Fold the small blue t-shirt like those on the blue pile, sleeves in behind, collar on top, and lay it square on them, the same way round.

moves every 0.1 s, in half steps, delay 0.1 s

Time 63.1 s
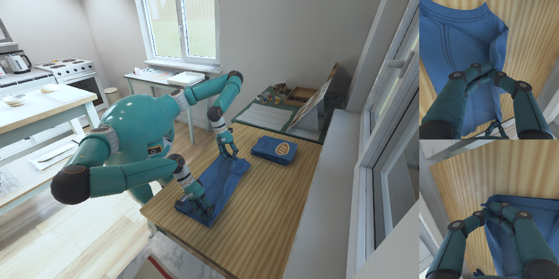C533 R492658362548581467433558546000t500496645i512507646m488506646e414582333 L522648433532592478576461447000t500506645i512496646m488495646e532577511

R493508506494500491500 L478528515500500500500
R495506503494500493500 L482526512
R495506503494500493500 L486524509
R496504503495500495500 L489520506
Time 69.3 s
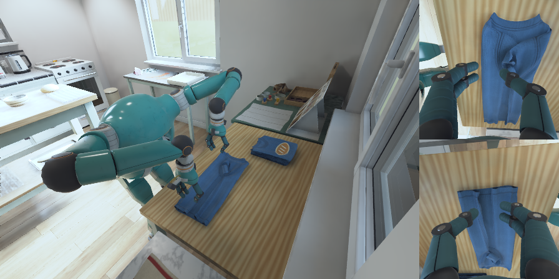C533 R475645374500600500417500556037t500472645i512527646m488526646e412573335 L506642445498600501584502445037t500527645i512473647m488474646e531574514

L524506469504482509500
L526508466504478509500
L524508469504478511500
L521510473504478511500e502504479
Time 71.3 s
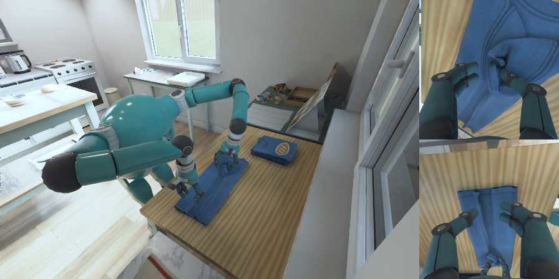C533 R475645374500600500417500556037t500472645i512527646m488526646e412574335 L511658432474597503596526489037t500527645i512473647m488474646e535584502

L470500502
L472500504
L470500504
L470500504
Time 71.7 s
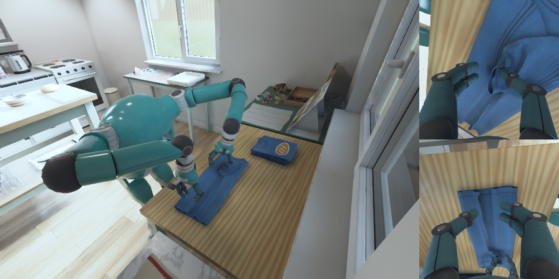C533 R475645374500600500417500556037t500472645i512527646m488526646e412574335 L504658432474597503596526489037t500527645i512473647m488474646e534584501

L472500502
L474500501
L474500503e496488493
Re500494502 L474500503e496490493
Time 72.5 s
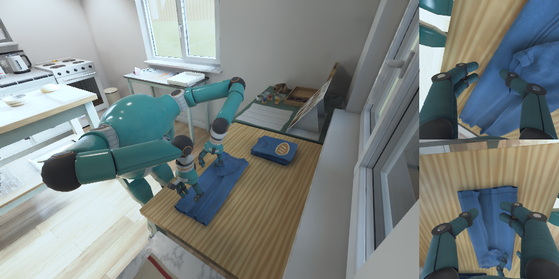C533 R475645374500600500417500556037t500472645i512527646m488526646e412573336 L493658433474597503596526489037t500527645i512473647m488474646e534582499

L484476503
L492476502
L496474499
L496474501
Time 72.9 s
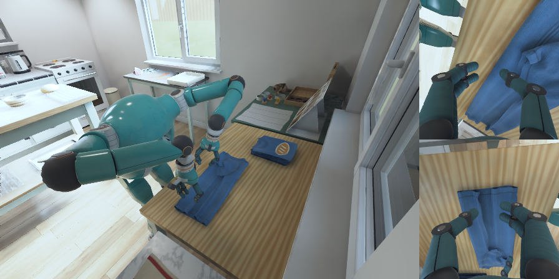C533 R475645374500600500417500556037t500472645i512527646m488526646e412573336 L490652434474597502596526489037t500527645i512473647m488474646e533579499

L498472500
L498470500
L498468500
L500468500
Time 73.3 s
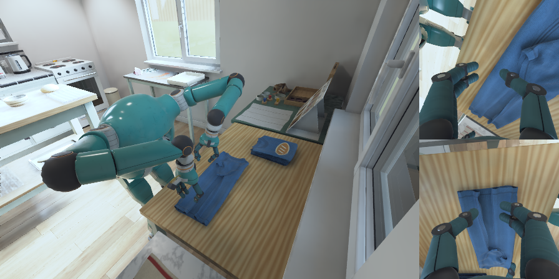C533 R475645374500600500417500556037t500472645i512527646m488526646e412573336 L489647434474597502596526489037t500527645i512473647m488474646e533577500

L500480500
L500494500
hold
hold
R500500498
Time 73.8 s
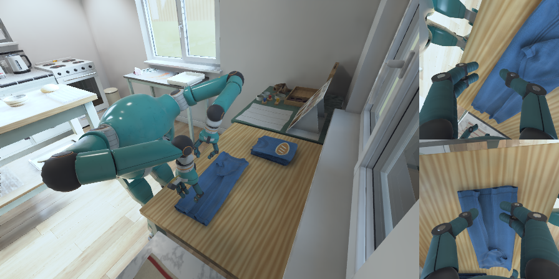C533 R475645374500600500417500556037t500472645i512527646m488526646e412573336 L489642434474597503596526489037t500527645i512473647m488474646e532575500

R497500496 B500501500
R495500497 B501503500
R493500495 B501504500
R493500493 B502505500
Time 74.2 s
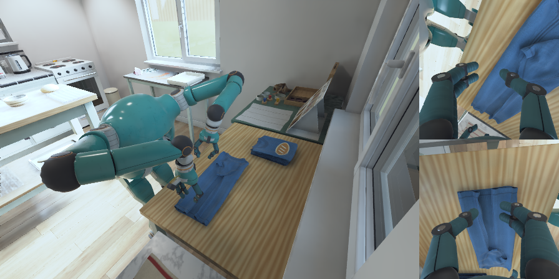C533 R475645374500600500417500556037t500472645i512527646m488526646e412573336 L490642434474597503596526489037t500527645i512473647m488474646e533575501

R490500492 B502506500
R488500490 B502507500
R487500488 B502509500
R485500487 B503510500
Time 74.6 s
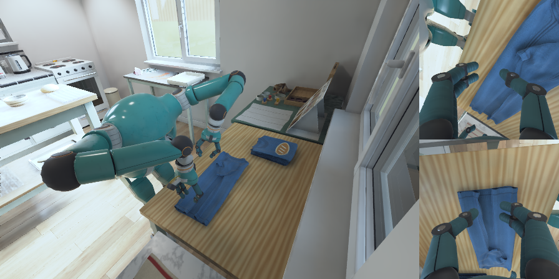C533 R475645374500600500417500556037t500472645i512527646m488526646e411573337 L492643436474597503596526489037t500527645i512473647m488474646e534575502

R483500487 B504511500
R481500486 B504511500
R480502484 B504512500
R478500482 B504513500
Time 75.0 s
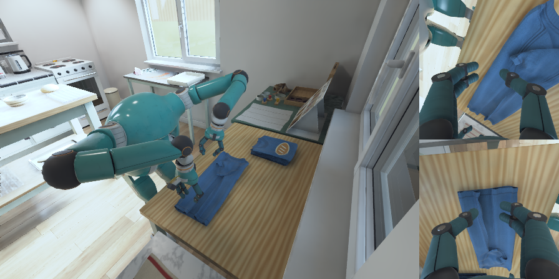C533 R475645374500600500417500556037t500472645i512527646m488526646e410574338 L496643439474597503596526489037t500527645i512473647m488474646e538575505

R478500482 B504514500
R478500480 B504515500
R476500480 B505515500
R474500481 B505515500
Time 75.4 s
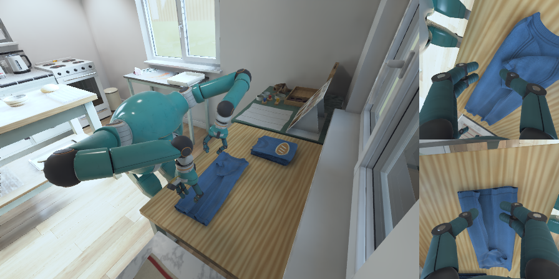C533 R475645374500600500417500556037t500472645i512527646m488526646e408575341 L501643443474597503596526489037t500527645i512473647m488474646e543575509

R475500479 B505516500
R475500479 B505516500
R473500479 B505516500
R471502477 B505516500
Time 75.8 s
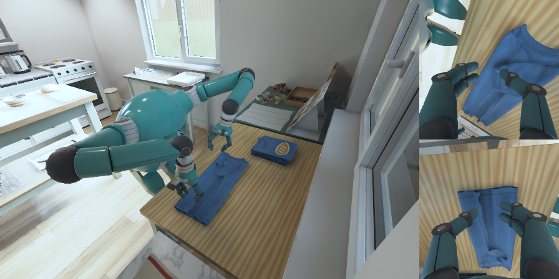C533 R475645374500600500417500556037t500472645i512527646m488526646e407576345 L506643448474597502596526489037t500527645i512473647m488474646e549575514

R473502479 B505516500
R476500480 B505516500
R475500479 B505516500
R474500481 B504516500
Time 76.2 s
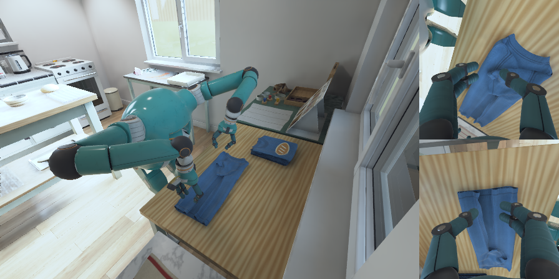C533 R475645374500600500417500556037t500472645i512527646m488526646e405577350 L512643452474597503596526489037t500527645i512473647m488474646e554575518

R474500481 B504515500
R476500482 B504514500
R478500480 B505514500
R480500482 B505513500
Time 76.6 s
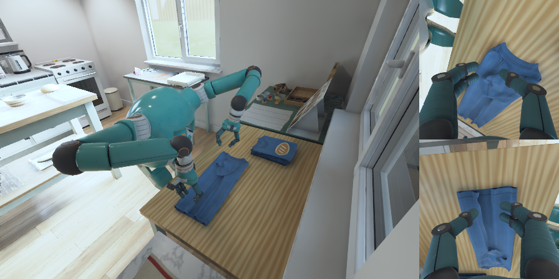C533 R475645374500600500417500556037t500472645i512527646m488526646e403578355 L517642457474597502596526489037t500527645i512473647m488474646e560575523

R480500484 B504512500
R481500486 B503511500
R481500488 B503510500
R485500489 B503509500
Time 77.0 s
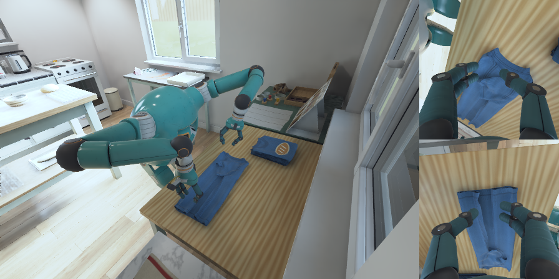C533 R475645374500600500417500556037t500472645i512527646m488526646e402579359 L521642460474597502596526489037t500527645i512473647m488474646e564575526

R487500488 B503509500
R490500490 B502508500
R490500492 B501506500
R493500493 B501504500
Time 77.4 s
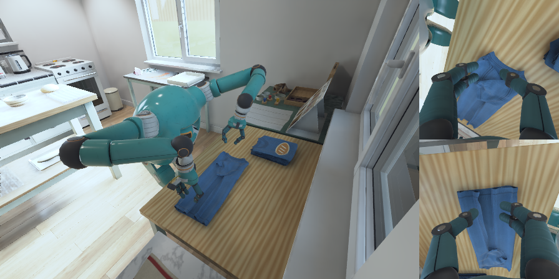C533 R476645374500600500417500556037t500472645i512527646m488526646e402579363 L524643462474597502596526489037t500527645i512473647m488474646e567575529

R493500495 B501503500
R497502496
B501501500
hold
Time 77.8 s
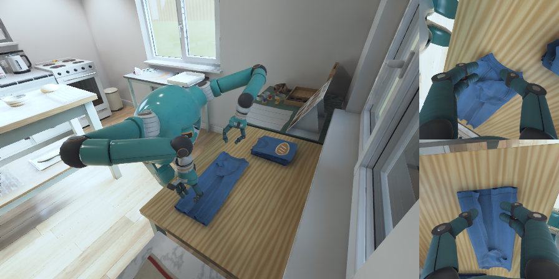C533 R475645374500600500417500556037t500472645i512527646m488526646e401579364 L525643463474597502596526489037t500527645i512473647m488474646e568575530

hold
R500500500
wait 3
R500500500500496500500t500501500 L503498504500504498500t500507500i500494500m500493500
R502500500500490500500t500508498i500494499m500494499 L508498509498510498500
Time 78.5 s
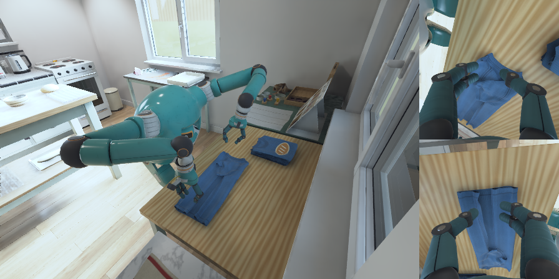C533 R475645374500600500417500556037t500472645i512527646m488526646e401579364 L525643463474597503596526489037t500527645i512473647m488474646e568575530

R502502500500484500500t500503500i500497500m500497500 L511496514497518496500
R504502499500478500500t500508498i500494499m500494499 L516494519497522495500i500497500m500498500
R504502497500474500500t500516494i500487496m500487496 L519492523496528493500
R504504497500472500500t500498501i500500501m500501501 L519492525494530493500
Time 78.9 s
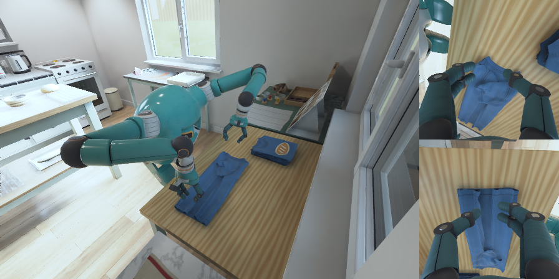C533 R476646374500600500410500544025t500479644i512522646m488521646e402579364 L528641466478597504594522475049t500534645i512468647m488467647e568575533

R504506499500470500500 L520492527494532493500
R504506499500468500500i500507502 L520492529496532493500
R504506497500470500500t500496501 L520494529496532493500
R504506497498470500500 L520494527494532493500
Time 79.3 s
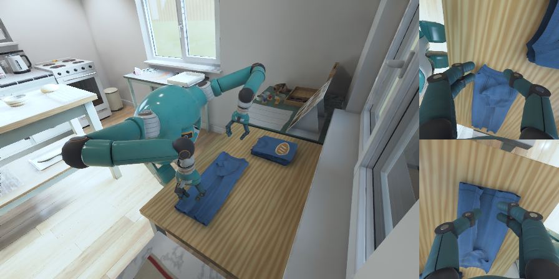C533 R477647373500600500403500526027t500477645i512522647m488522647e403580363 L532640472484599505588517455050t500534645i512467647m488467647e568575538

R502506500498470500500 L520492527494532493500
R502508500500470500500 L520492529496532493500
R504508499500470500500 L521494531496532493500
R504508499500468500500 L520494529494532493500e491496537
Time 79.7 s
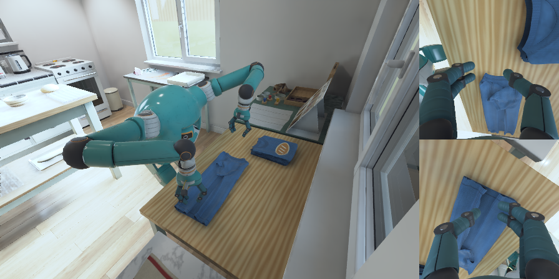C533 R477648373500600500400500503030t500476645i512523646m488523647e403580363 L537638478490599504575510435050t500534645i512467647m488467647e568575545

R504510499500468500500 L518494529494532493500e490494539
R504510497500470500500 L518494529496532493500
R504510497500470500500 L519494531496532493500
R504508497500470500500 L519496531494532493500
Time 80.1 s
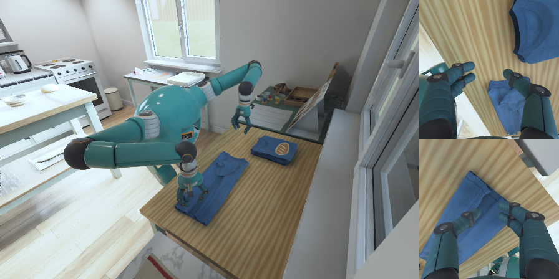C533 R478650373500600500403500477030t500476645i512523646m488523647e405580362 L542637485497600502555503417050t500534645i512467647m488467647e565575556

R502510500500472500500 L519496531497532496500
R502510500500474500500 L520496529500534498500
R504512497500476500500 L520496529500534498500
R504512497498478500500 L519496531500534500500
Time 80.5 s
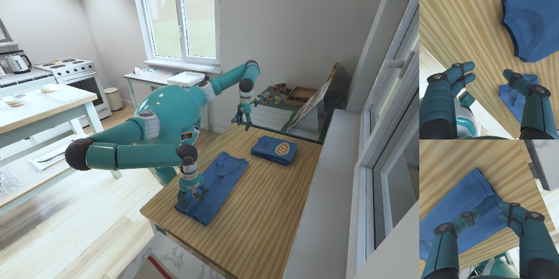C533 R479652373500600500409500459030t500476645i512523646m488523647e405581362 L545636491500600500536500407050t500534645i512467647m488467647e563576563

R502514500498478500500 L517496533500534500500
R502516500500476500500 L519496531500532500500
R502516498500476500500 L519496531500532500500
R504516497500478500500 L519496531500534500500
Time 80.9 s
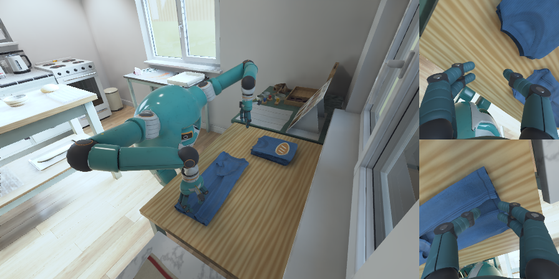C533 R479655372500600500417500444030t500476645i512523646m488523647e406582362 L549635497500600500511500401050t500534645i512467647m488467647e560577571

R504518499500478500500 L517496533500534500500
R502518500500476500500e506498499 L517498533500534500500
R502520498500476500500e506498499 L517498531500534500500
R502518498500478500500e508500498 L517496531500532500500
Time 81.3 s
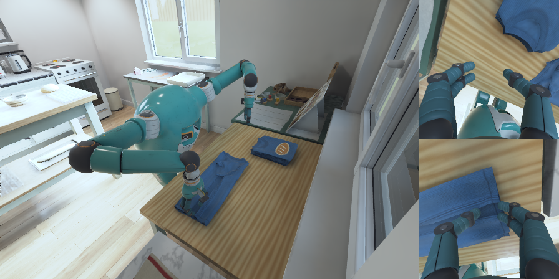C533 R480659372500600500428500430030t500476645i512523646m488523647e408582361 L553635504500600500486500401050t500534645i512467647m488467647e555578579

R502520500500480500500 L516498529500530500500
R502516500500482500500 L513498526500526500500
R500512500500486500500 L510500518500520500500
R502508500500490500500 L507498513502514500500
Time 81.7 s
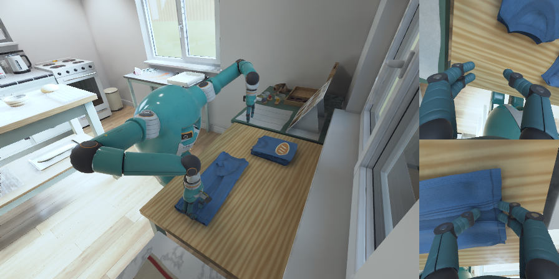C533 R480663372500600500440500420030t500476645i512523646m488523647e409582361 L557634511500600500464500407050t500534645i512467647m488467647e551578585

L504500507
R500502498 L502500502500502500500
L500500500
hold
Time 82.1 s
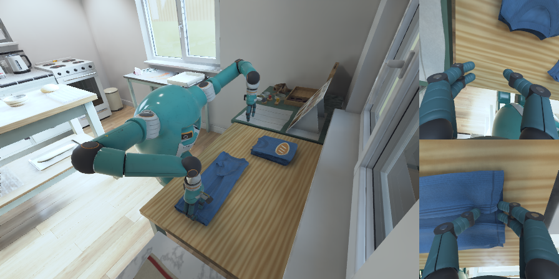C533 R480664372500600500444500417030t500476645i512523646m488523647e410583361 L558634513500600500458500409050t500534645i512467647m488467647e550578586

hold
hold
R500504500
R500506500
R500506500
